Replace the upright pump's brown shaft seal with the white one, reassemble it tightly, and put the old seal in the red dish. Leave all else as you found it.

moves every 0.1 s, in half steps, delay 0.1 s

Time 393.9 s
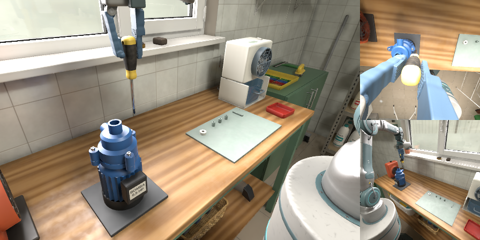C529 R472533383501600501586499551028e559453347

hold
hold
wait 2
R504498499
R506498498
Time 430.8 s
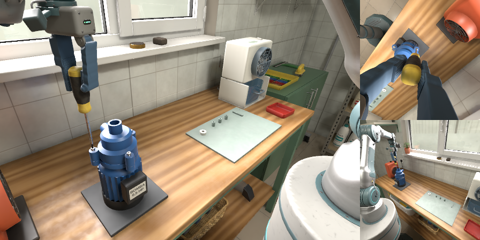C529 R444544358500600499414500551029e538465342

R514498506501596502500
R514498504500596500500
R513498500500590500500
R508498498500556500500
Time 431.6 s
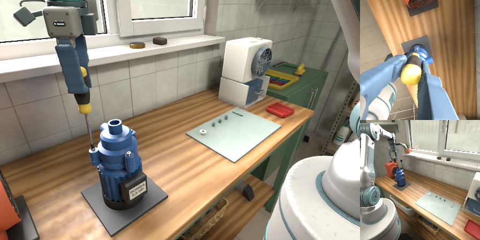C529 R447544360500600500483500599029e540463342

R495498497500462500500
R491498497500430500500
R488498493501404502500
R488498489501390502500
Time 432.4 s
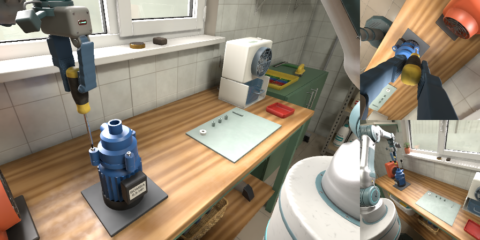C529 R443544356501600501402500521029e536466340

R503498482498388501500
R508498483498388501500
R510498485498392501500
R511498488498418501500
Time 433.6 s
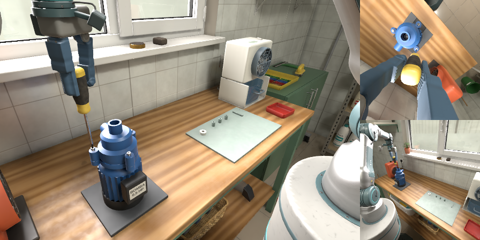C529 R446544352499600500469500405029e540463339

R510498497500464500500
R508498498500464500500
R508498498500462500500
R508498500500462500500
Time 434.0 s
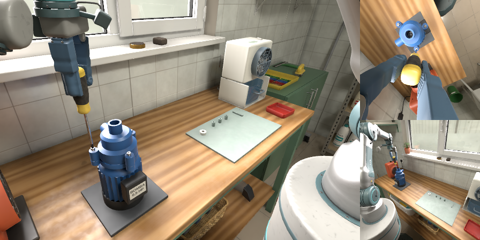C529 R447544352499600500496500400029e541462338

R508498500500464500500
R508498500500464500500
R508498500502462499500
R508498500502462499500
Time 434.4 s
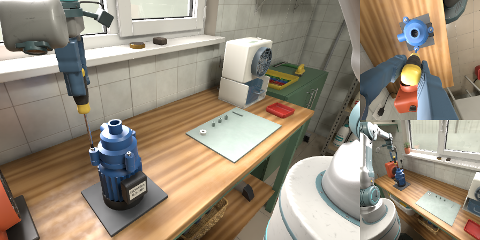C529 R448544352499600500523500403029e542462339

R508498500502462499500
R509498502500464500500
R509498502500464500500
R509498502502464499500
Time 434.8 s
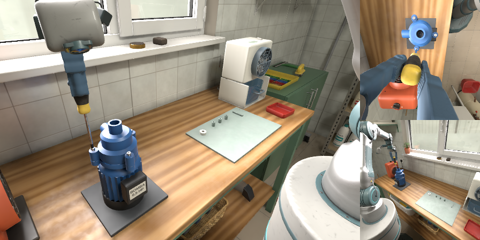C529 R449544352499600500552500414029e543461339

R506498500502462499500
R507498502502462499500
R507498502502462499500
R507498502500464500500
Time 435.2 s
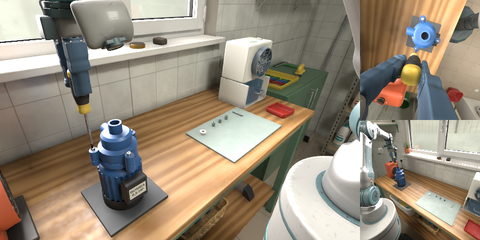C529 R450544352499600500571500430029e543461339

R507498502502464499500
R507498504502464499500
R506498505502462499500
R506498505500462500500
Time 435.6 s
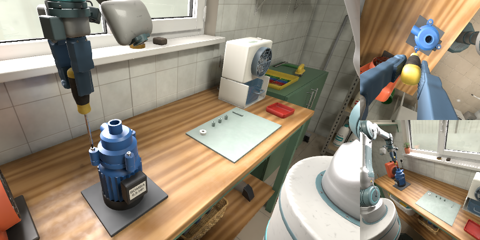C529 R451544353499600500587500451029e544460339

R506498505502464499500
R505498503502464499500
R505498503502462499500
R504498505502454499500
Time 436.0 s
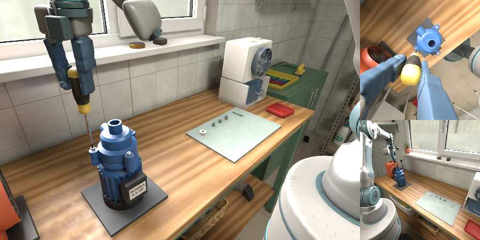C529 R451544354500600500597500477029e544460339

R504498507500448500500
R505498509500444500500
R504498507502448501500
R503498503502466501500
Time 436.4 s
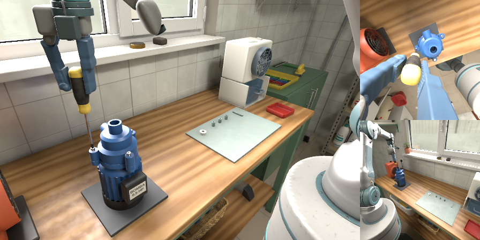C529 R451544356500600499599500513029e544460340

hold
hold
hold
R502498501502478501500
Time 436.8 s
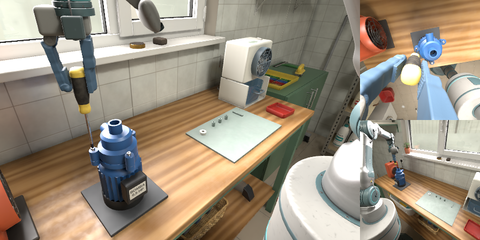C529 R451544356500600499596500528029e544460340

R502498506502454501500
R500498506502442499500
R498498507502444499500
R497498505502444501500
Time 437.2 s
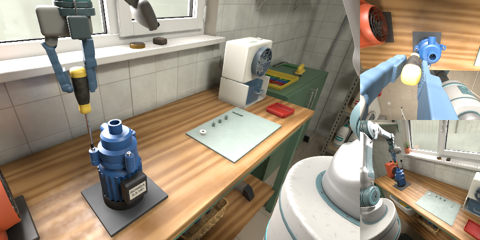C529 R451544358500600500582500557029e543461341

R497498505502444501500
R497498505502444501500
R499498502501448502500
R500498500501466502500
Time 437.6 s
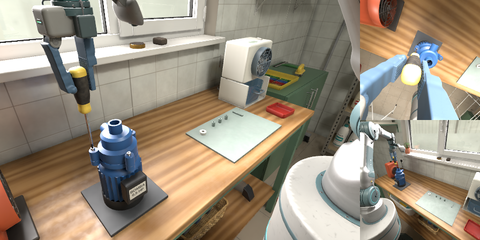C529 R450544359500600500553500585029e542462341

hold
hold
hold
R504496499
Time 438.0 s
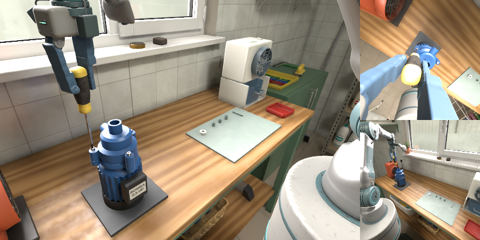C529 R449544359500600500544500590029e542462341

R504492499501498502500
R502486499
R504476499
R506460498500506500500
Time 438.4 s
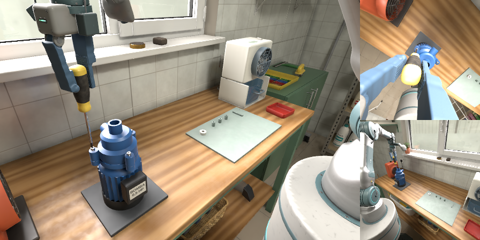C529 R449542359499600500543500590029e543461341

R508444500500516500500
R517432509500530500500
R531430520498540501500
R549438540498546501500
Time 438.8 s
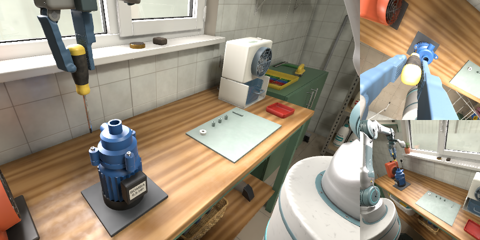C529 R452530361499600500560500580029e547459341

R563450557500546500500
R575468570499546498500
R578482575499546498500
R581496578500544500500
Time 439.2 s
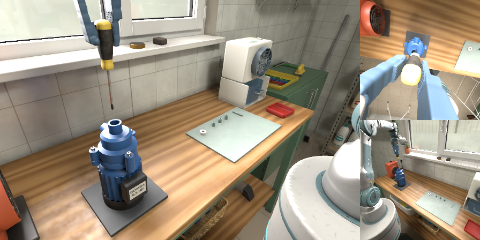C529 R466523375499600500583501556029e557454344

R582502580500542500500
R583506582502542499500
R581510583501542498500
R580514581501540498500
